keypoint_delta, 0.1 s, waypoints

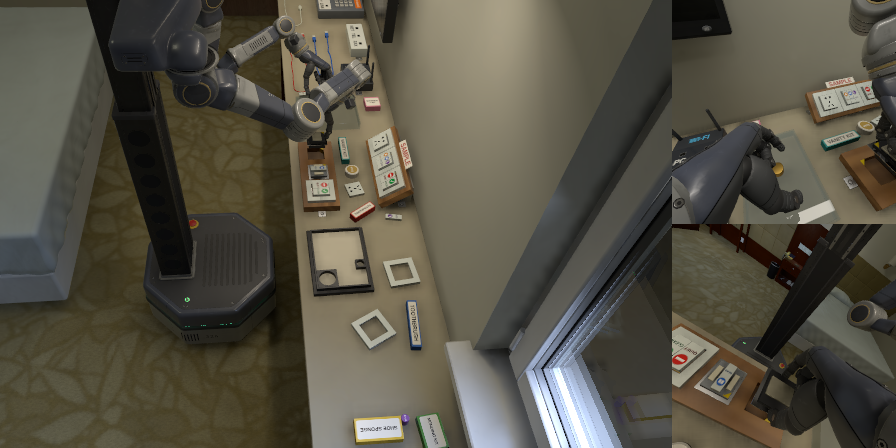R 7 1225 1384, 0 99 -11, -100 -1 -9, 31, tips 14 16 124, 15 78 125, 6 45 63, -10 43 56, -22 42 51. L 12 1209 1589, 6 85 -52, -99 -1 -12, 41, tips 15 -8 124, 15 -85 126, 6 -43 74, -10 -40 66, -22 -39 59. Base. Camera 1327, 4 77 64, 100 -6 0

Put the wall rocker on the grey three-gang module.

R497536500488500499517501501t503518497i502482497m500500500r500500500l500500500 L469528586503501503494501500t500499500i500500500m500500500r500500500l500500500
